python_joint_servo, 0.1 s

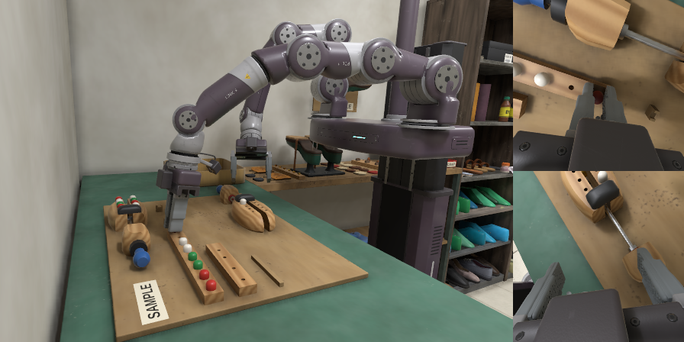R joints 19 -1 85 82 77 41 -157, 364 -140 87, 25 59 -77, 92 -39 -1, 94. L joints -15 78 0 49 -6 44 29, 638 55 43, 17 3 -98, 17 -98 0, 15. Torso joints 787. Base. Camera 778 733 298, -43 -88 -19, -90 44 3
right.servo_j([0.324, -0.026, 1.478, 1.432, 1.338, 0.716, -2.734])
right.gripper.move(0.094)
left.servo_j([-0.257, 1.367, 0.000, 0.851, -0.113, 0.764, 0.506])
left.gripper.move(0.015)
torso.move(0.787)
base.move(0.000, 0.000, 0.000)

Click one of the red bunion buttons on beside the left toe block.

left.servo_j([-0.257, 1.367, 0.001, 0.853, -0.113, 0.762, 0.507])
left.gripper.move(0.000)
